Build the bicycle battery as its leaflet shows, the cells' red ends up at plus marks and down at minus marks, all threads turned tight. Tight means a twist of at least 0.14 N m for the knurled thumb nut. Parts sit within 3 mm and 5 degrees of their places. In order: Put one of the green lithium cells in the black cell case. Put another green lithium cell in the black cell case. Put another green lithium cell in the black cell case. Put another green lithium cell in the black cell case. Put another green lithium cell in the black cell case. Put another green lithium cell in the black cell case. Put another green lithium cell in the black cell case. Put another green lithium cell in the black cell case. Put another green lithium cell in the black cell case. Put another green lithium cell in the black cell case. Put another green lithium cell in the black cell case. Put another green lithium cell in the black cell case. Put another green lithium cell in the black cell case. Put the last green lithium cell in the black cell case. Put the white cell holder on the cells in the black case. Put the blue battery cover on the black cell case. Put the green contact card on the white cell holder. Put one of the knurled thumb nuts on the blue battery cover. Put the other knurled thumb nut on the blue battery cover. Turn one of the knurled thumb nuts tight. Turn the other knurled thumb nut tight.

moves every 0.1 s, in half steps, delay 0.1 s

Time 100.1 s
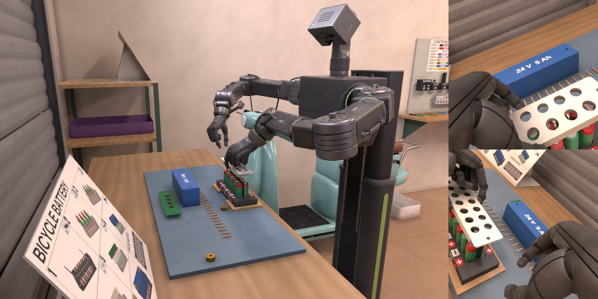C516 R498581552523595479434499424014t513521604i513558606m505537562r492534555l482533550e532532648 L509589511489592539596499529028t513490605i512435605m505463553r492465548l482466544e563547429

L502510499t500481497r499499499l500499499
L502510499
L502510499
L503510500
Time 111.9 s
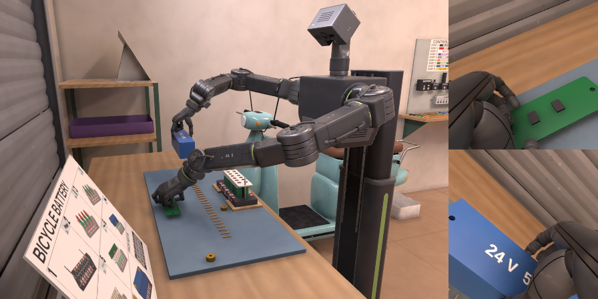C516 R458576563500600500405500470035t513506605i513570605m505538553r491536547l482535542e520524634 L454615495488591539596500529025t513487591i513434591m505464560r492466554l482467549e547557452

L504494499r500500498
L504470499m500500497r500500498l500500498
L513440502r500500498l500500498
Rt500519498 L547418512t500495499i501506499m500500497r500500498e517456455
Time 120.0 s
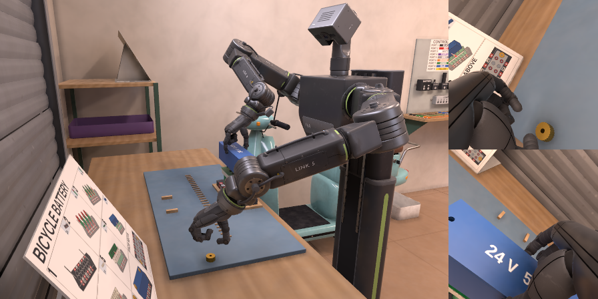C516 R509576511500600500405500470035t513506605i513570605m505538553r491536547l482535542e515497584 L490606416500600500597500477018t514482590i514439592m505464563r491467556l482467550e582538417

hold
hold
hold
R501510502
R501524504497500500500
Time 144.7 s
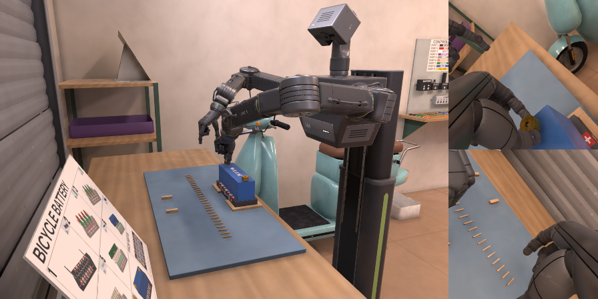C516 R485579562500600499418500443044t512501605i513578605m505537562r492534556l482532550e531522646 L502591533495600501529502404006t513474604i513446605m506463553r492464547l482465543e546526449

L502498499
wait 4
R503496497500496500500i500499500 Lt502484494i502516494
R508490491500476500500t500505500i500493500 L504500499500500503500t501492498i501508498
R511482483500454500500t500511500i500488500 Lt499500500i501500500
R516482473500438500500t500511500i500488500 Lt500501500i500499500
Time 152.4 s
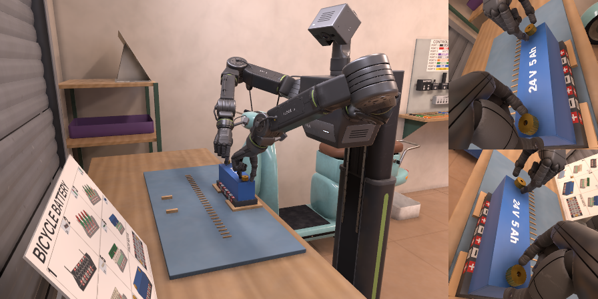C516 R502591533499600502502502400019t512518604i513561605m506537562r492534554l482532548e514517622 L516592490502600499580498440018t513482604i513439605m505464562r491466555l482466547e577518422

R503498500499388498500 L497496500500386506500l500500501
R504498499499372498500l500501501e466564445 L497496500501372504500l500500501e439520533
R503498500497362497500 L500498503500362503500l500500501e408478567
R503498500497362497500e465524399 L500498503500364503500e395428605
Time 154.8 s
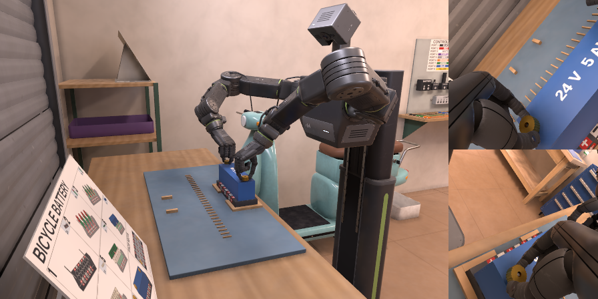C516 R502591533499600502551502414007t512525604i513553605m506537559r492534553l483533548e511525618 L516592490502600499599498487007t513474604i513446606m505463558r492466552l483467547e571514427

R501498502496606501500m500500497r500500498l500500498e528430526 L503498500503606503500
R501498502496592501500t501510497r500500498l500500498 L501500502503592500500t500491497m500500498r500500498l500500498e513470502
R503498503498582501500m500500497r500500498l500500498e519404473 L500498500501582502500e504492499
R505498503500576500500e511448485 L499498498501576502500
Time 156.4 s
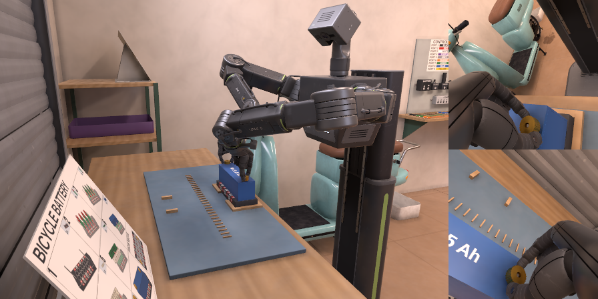C516 R502591533500600500402500478012t512523604i513556605m506538553r492534548l482534544e510511603 L516591490500600500457500410011t514477604i513444606m506463553r492466548l481466544e562531430

R503500500502378499500t500495500i500505500m500499504r500500503l500500501e523538617 L502498499498378501500t499506500i500494500m500500504r500500503l501500503e571472448
R505498503500360500500t500496500m500500505e529540615 L504498499500360503500t499504500m500500505r500501503
R504498505498370501500m499500505l501499504 L504498502501370502500m500500506r500500506
R498496504496388501500m499500505r500500502l500500503 L503496503504390502500m500500505r500500504l500500501e534426497
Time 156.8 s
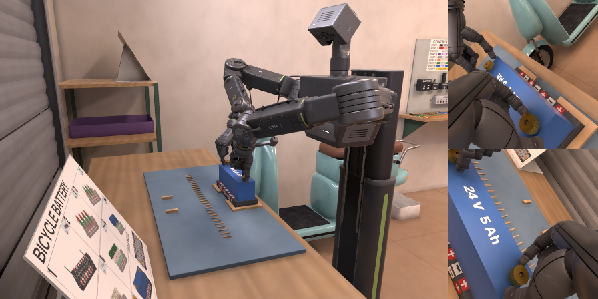C516 R503592533501600503444502417018t512518604i513561605m506537558r492534551l482533546e514515620 L516592489500600498532498405018t513482604i513439606m506463558r492467551l482466546e574524422

R496496501496408501500m500499504l500500502e510476505 L503498503504408502500t500501500i500500499m500500504l500500501e515434508
R495496497497414500500m500500502r500500502l500500501e498524513 L504498502503416500500r500500502l500500501e511472501
R497498497497410500500m500500502l500500501e487586524 L505498503500412500500l500500501e510528487
R502498499499402498500r500500502l500500501 L503498503500402500500l500500501
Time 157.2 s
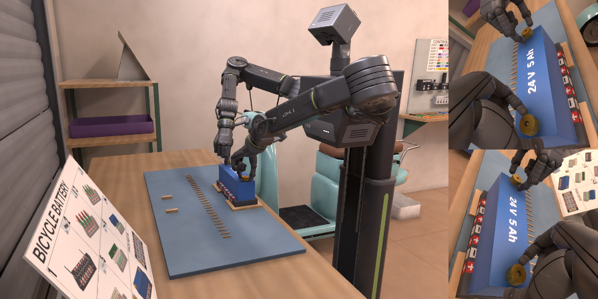C516 R502591533499600502496502400019t512518604i513561605m505537561r492534553l482533548e515517622 L516592490502600499576498435019t513482604i513439605m506463562r492466555l482466548e577518422

R503498503499392498500l500500501 L497496500500390503500l500501502
R504498502499376498500r500500502l501499502 L497496500501376504500e451526523
R503498500497364497500 L498498501500364503500l500500501e419498553
R504498499497356497500e462528399 L500498503500356503500e393450596
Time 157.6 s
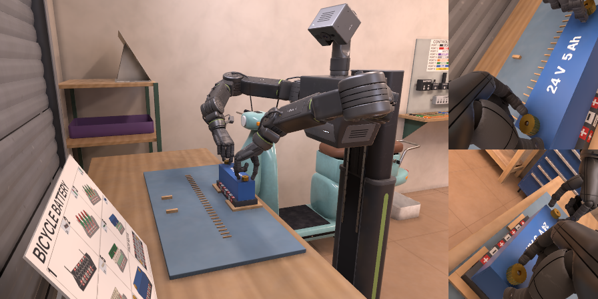C516 R502591533499600501562502422019t512518604i513561606m505537562r492534555l482532550e510530617 L516592490502600501600498500019t513482604i513439605m506463562r492466555l482467549e571523425

R502498499499378498500t501504501i500494500e470498400 L500498503497378503500t500496500i500503500e402422607
R503498500500424500500 L500496500494424502500e436428585
Rt500504500i500494500 Li500503500e472454547
R506498500503494500500t500505500i500494500 L504496499497494500500t500497500i500503500e492472522
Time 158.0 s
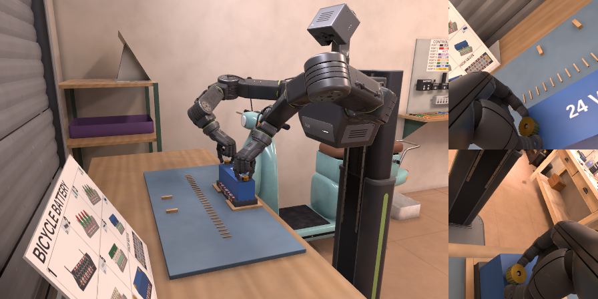C516 R502591533500600499594500465013t513521605i513556606m505537562r492534556l483532550e506530605 L515591490500600501585500552014t513479604i513441605m506463562r492466555l482467550e558512439

R504500499501502502500t500505500i500499500 Lt500497500e499478514
R502500499501504502500t500504500 Li500503500e499480511
R500500500500504500500t500503499i501494499 L502500499500502500500t500497500i500503500
R501500502500504500500t500507497i501489497m500500498r500500498l500501499 L503500500500504500500t499497500i500503500
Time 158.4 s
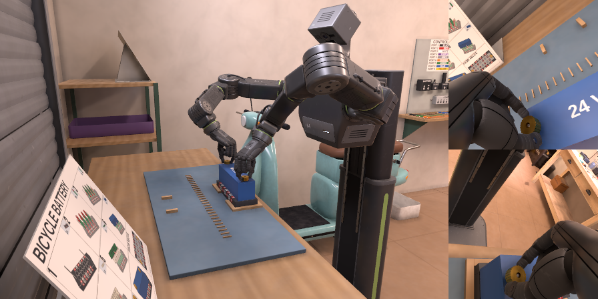C516 R502591533500600500593500464009t513524605i513555606m505537562r492534556l483532550e506530605 L515591490500600500586500552010t513477604i513444605m506463562r492466555l482467550e558509441

R503500500500526500500t501511496i502485495m500500497l500500498 L502500499500526500500t500502500i500503500e515494487
R503500500501570502500r500500497e514488551 L502500499500570500500t500499500i500501500e545508451
R501500502501610502500t501511497i502487496m500500497l501500498 L503500500500612500500t500494499i500504499m500500499e577540411
R501498502498634501500r499500498l501500498 L506500500500634500500t500489497i501508497m500500497r500500498l501500498e594566394
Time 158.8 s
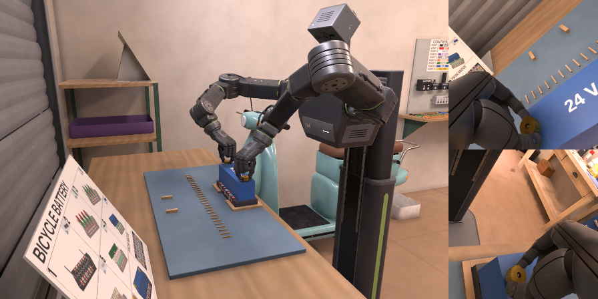C516 R502591533499600501576501435008t512525604i513553605m505537559r492534553l483533548e508528612 L515592490501600500598499520009t513476604i513445605m506463562r492466555l482467550e564510434

R501498502497634500500m500500497r499500498l501500498 L503498497500632500500t500489497i502511497e583552419
R501498502497616500500r500500498l500500498 L502498499501616502500i502513496m500500497r500500497
R500498503497598500500e525420508 L502498499501600502500m500500497l500500498
R500498503498588501500t502511497m500500498r500500498l500500498 L500498500503588500500r500500498e510470505
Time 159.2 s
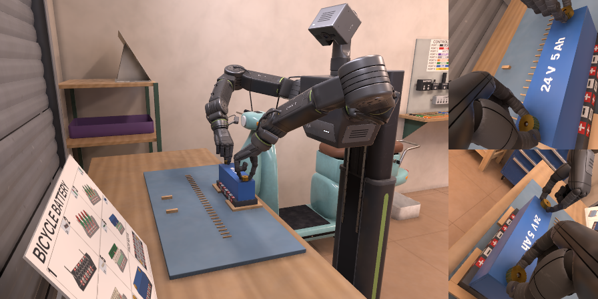C516 R502592533500600501514501401008t512525604i513553605m505537557r492534551l483533546e514518621 L516592490501600499586498450007t513474604i513445605m506463558r492466552l482467547e575514424

R503498503498580501500e518408466 L499498498503580500500i502512497m500500497r500500498l500500498e505504496
R505498503499574498500e509470495 L499498498504574502500
R506500500499570498500m500500498r500501498l500501499e495542525 L500498500504570502500m500500498r500500498l500499498
R501500502498574501500 L501498502501574502500m500500498r500500498
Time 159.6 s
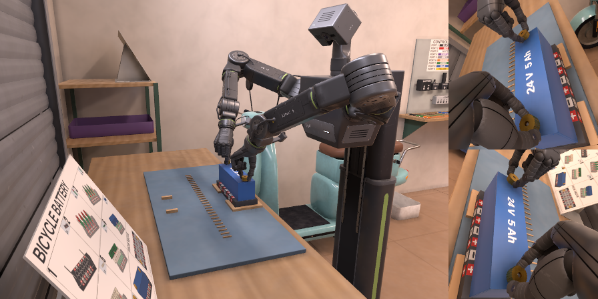C516 R503591533501600501469501405007t511526604i513553606m505537555r492534549l482533544e516510619 L516592489500600499555499416007t515474604i513445605m506463555r492467550l482466545e576517423

R500500503500594503500 L501498502500592500500
R500498503500618503500 L503498500502616499500
R500498500500636503500e462522424 L501498502502636499500t498491497i502512496m500499499r499499499l500499499e426556539
R500498500498638504500t502507498i502488496m500501499r500501499e467474381 L501498502503638497500t498493498i501510497r500499499
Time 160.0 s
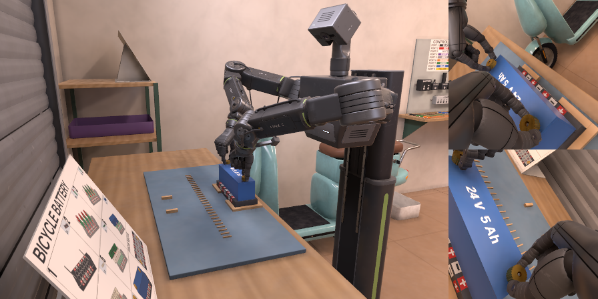C516 R502591533501600501418502443007t513526604i513554606m505537553r492535548l482534544e512518616 L516592489500600499495498400007t514473604i513445605m506463553r492466548l482465544e569529425

R501498502498600504500t500503499i500496499m500501500e484450388 L503496503504600499500t500498499i501504499l500500499
Rt499500500i500501500m500500501r500499500 Lt501500500i500499500m500501501r500501501l500501501
Rt499500500i500502500m500499501r500499500 Lt500501500r500501501
R503498503501496502500t500499500i500503500 L503498503499496498500t500502500i500498500
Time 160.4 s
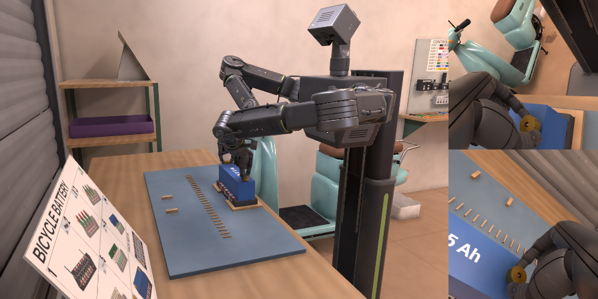C516 R502591533500600499401500483010t511524604i513555606m506537554r492535548l482534544e510512602 L516591490500600501453501412009t515475604i513444605m506463554r492467549l482466544e562531430

R501498502503454500500t501499500i500503500e510494533 L501500502497456500500t500502500i500498500
R501500502502408499500t501495500i500506500r500500501l500500501e518516584 L501500502497410500500t500505500i500495500m500500501r500500501e553482460
R501498502502374499500t501494500m500500504r500498502l500499502e526534614 L503498500498374501500t499505500m500500504r500500502l500500502
R504498505500364500500m500500505r500499505l500499504e528534607 L504496502501364502500i500498500m500500505r500499504l500500503
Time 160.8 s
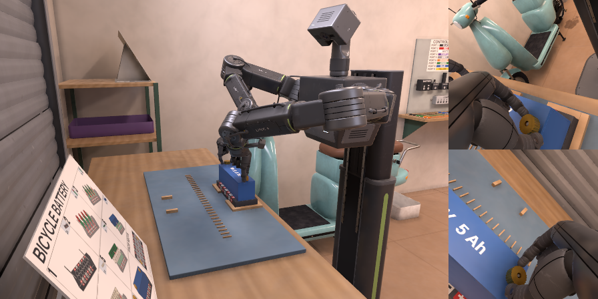C516 R502592533501600502417502444017t512520604i513561606m506537555r492534549l482533545e512513613 L515592489500600498494498400016t514480604i513439605m506463555r492467550l482466545e569528425

R503498503497376500500t500498500i500501500m500499506 L503496503503376503500t499502500m500500505
R501498502496394501500m500500505 L503498503503396503500t499501500m499500504r500500502l500500502
R497498500496412501500r500500502l500500501e510472499 L503498500501412502500m499500503r500500503l501501503
R496496498497418500500l500500501e498516507 L503498500503416500500e504446515
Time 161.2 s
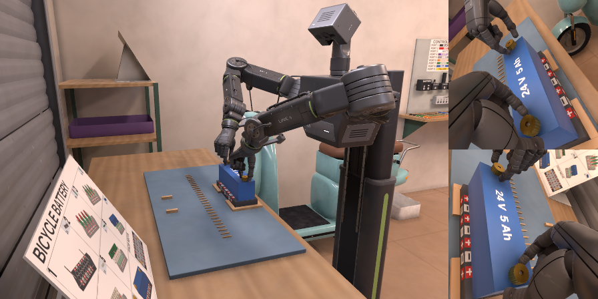C516 R503592533500600502472502404019t512518604i513562606m506536562r492533553l482533548e515512620 L515592489500600499558499419018t513482604i513439605m505464561r492466554l482466548e576517423

R496496498497416500500r500500502l500500501 L504498502503416500500
R502496499499410498500l501500501 L504498505501412502500m500500501
R503498500499400498500l501500501 L500496503500402503500
R504498499499384498500r500500501l500500501e472570464 L498496501500384503500e458532515
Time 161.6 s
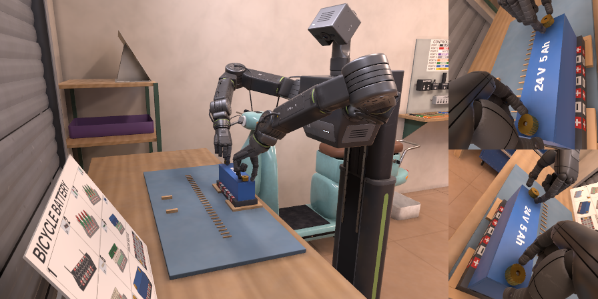C516 R502591533499600502524502403019t512518604i513562606m506537562r492533555l482533549e513523622 L516592490501600499591499459018t513482604i513439605m505464562r492466555l482467550e576517423

R504500499499370498500i500499500 L497496500500368503500e428518542
R503498500497360497500 L500498503500360503500e404474581
R503498500499376498500e470516405 L501498502500376503500e408444599
R503498500499420498500 L501498502497420503500
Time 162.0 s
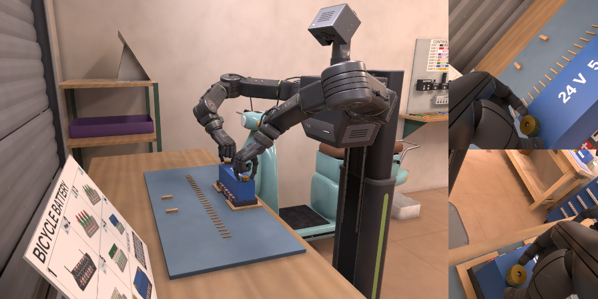C516 R502591533500600500585500448019t512518604i513561606m506537562r492533555l482533550e507531609 L516592490501600502594499535018t513482604i513439605m505464562r492466555l482467550e562515433

L502496499496462501500
R506498500501490502500
L504498499
hold
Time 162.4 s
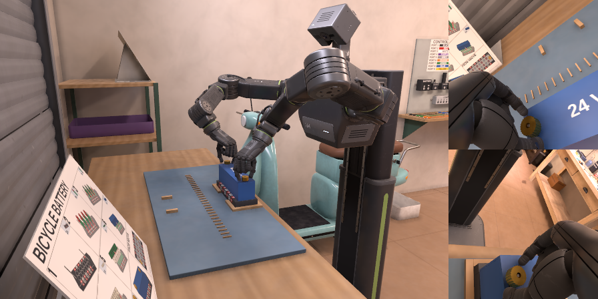C516 R502591533500600500593500463019t512518604i513561606m506537562r492533555l482533550e506530605 L516591490500600500586500550018t513482604i513439605m505464562r492466555l482467550e559512438

R500500500t500504500i500495500 Lt500496500i500504500e498494504
Ri500494500 L501500502500502500500i500505500e500488506
Rt500504501i500494500 Lt500496500i500505500e499480511
Rt500504501i500494500 Lt500497500i500505500
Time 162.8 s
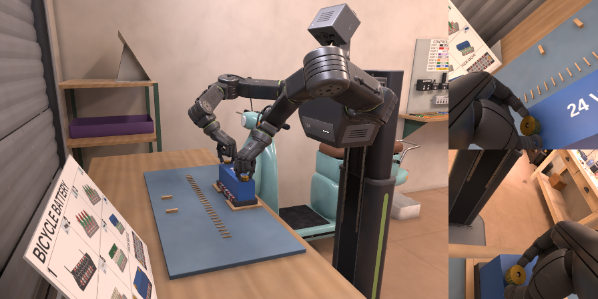C516 R502591533500600500593500462013t513521604i513556606m506537562r492533555l482533550e506530605 L516592490500600500587500550012t513478604i513443605m505464562r492466555l482467550e558510440

Rt500504500 Lt499497500i500505500e499484511
Rt500506499i500499499 Lt499497500i500505500
Rt500503499i501495499 Lt500497500i500500499
Rt500507498i501490497r500501499 Lt500498500i500504499
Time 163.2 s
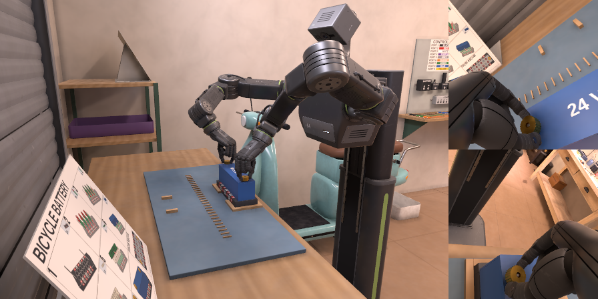C516 R502591533500600500593500462009t513524605i513555606m506537562r492533555l482533550e506530605 L515591490500600500587500550009t513476604i513446606m505464562r492466555l482467550e558508441

R503500500500518500500t501510497i502486496m500500497r500500498l501500498 L503498500500516500500t501494499i501509498m500500499r500500499l500500499
R503500500500562500500t501513496i503484495r500500497e513490544 L503500500502560499500t501490497i502513497m500500497r500500497l500500498e540516451
R501500502501606502500 L503500500502606499500t501489497i502513496e574548408
R501500502501632502500i502486496m500500497r500500498l501500498 L504500499500634500500t500488497i502514496m500500497l500500498e594564394
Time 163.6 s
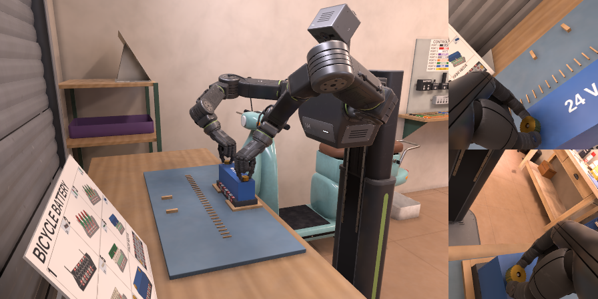C516 R502592533499600501578501437007t512525604i514553606m506537559r492534553l483533548e508528611 L515592490501600500597499523007t513475604i513447606m505463560r492466553l482467548e564510434

R501498502498634501500r500500498 L504500499501636502500t501488497m500500497r500500498l501500498e588560412
R501498502497620500500 L504500499501620502500t501489497r499500498
R501498502496604501500t503512497m500500497r500500498l500500498 L503500500503604500500m500500497r499500498l500500498
R501500502497594500500 L502500499503592500500e510476502
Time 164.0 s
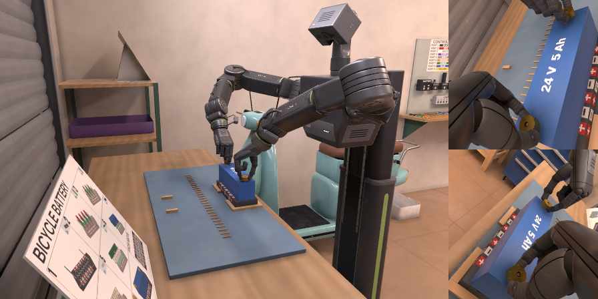C516 R502592533499600502514502401007t512525604i513553606m506537556r492533551l483533546e514518621 L516592490501600499586498450006t513473604i512445606m505463557r492466551l483467546e576515423

R503500503497584500500r499500498l500500498e516422476 L499500498501584502500t501491497m500500498r500500498l500500498
R504498502499576498500m500500498r499501498l500501499e508474494 L499500498501576502500m500500498r500499498
R504500502500574500500 L500500500503574500500
R501500502498582501500 L501500502502580499500
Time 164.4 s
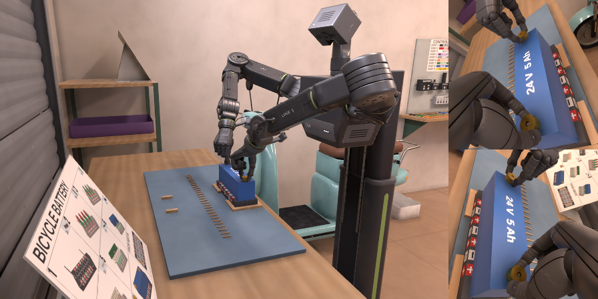C516 R502591533501600501466501406007t511526604i513554606m506537553r492534548l482533544e516510619 L515592490500600499553499415007t515474604i513446606m505463554r492466549l482467544e575517423

R501500502500604503500t504511497i502485495m500501499r500501499l500501499 L503500500502602499500t498490497m500499499r500499499l500499499
R500500500500624503500e467536452 L503500500502624499500e443566525
R502498499500638503500e462510409 L503500500503640497500
R502498499500628503500t502507498i501490497e472472380 L501498502503630497500t499493498i502510497
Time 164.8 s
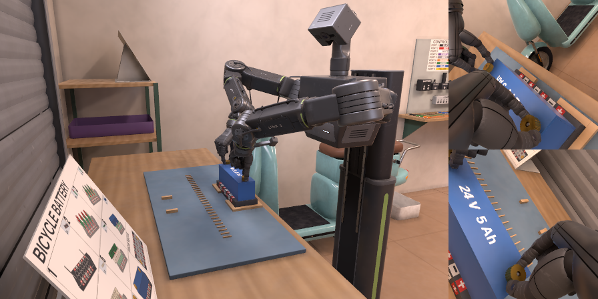C516 R502591533501600501414501448008t513525604i513553606m506538553r492535548l482534543e511517614 L515592490500600499488499401007t513474604i512446606m505462553r492465548l482466543e568529425

R503498500500586503500t499502500i500498500e487460404 L501498502503586497500t500499500i500502500
Rt499500500i500502500 Lt501501500i500499500
R503498500501510502500i500503500e502482477 L504498502500510500500t500501500i499499500
R503500503501486502500t501499500i500503500 L504500502498486501500t500502500i500499500
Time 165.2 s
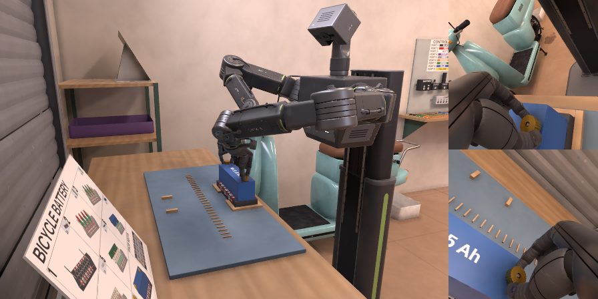C516 R502591533500600500401500483011t511524605i513555606m506538553r492535548l482534543e510511602 L515591490500600500453500412010t514476604i512444606m505462553r492465548l482466543e561531430

R501500502502440499500t501498500i500503500 L503500500498440501500t500503500i500498500
R503500500502396499500t501494500i500506500m500499503r500500502l500500501e519528599 L503500500498394501500t500507500i500493499m500501502r500500502l500500501e561478454
R503498503502366499500t501494499m500499506r500498503l501498502e525546620 L503498500500366500500t499506500m500500503r500501504
R504498505500362500500m500498506r500499505l500499504 L503498503500364500500t499503500m500501505r500501503l500501504
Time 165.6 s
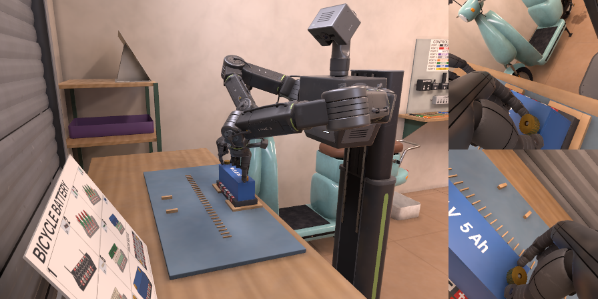C516 R503592532501600502422502438018t512519605i513561606m506537556r492534549l482534544e512514614 L516592489500600498501498400018t514482604i512440605m505463555r492465550l482466544e570527424

R501498504497378500500t500499500m500500505r500500503l500499503 L503498503503380500500m500500505r500502503l500501503
R498498501494400500500i500500499m499500504r500500502e516468510 L503498503503400503500t499500500i501500500m500500505r500501503e522420508
R496498498496414501500i500499499r500500502l500500501e505496506 L503498500503412503500i500501500m500500504l500500501e512434511
R496496498497414500500m500500502l500500501e493556519 L507498502500414500500l501500501e508484501
